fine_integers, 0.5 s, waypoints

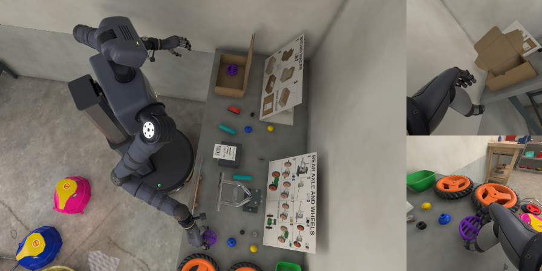R 53 -660 42, 50 -28 -82, -49 -87 0, 39, tips 15 10 124, 15 85 125, 6 43 65, -9 41 57, -21 41 52. L 408 271 155, 60 -23 -77, -71 28 -64, 60, tips 15 -9 125, 21 -84 125, 4 -84 125, -12 -85 122, -28 -87 109. Base. Camera 40 -637 1386, 17 31 -94, 88 -48 0
5341,-65957,4162,27674,-7298,8732,3915,1508,991,12445,1523,8462,12542,636,4349,6468,-936,4072,5723,-2137,4098,5219,40803,27119,15508,-14890,21714,-7898,5993,1502,-923,12466,2104,-8386,12530,404,-8446,12541,-1246,-8533,12163,-2754,-8703,10942,0,0,0

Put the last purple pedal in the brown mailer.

4980,-65758,5704,27681,-7296,8739,2496,1608,2391,12345,1608,7136,12451,636,4533,6228,-1001,4333,5566,-2164,4176,5056,40810,27131,15511,-14892,21716,-7899,6022,1515,-892,12466,2101,-8420,12532,400,-8500,12537,-1248,-8516,12162,-2752,-8707,10940,0,-2,4
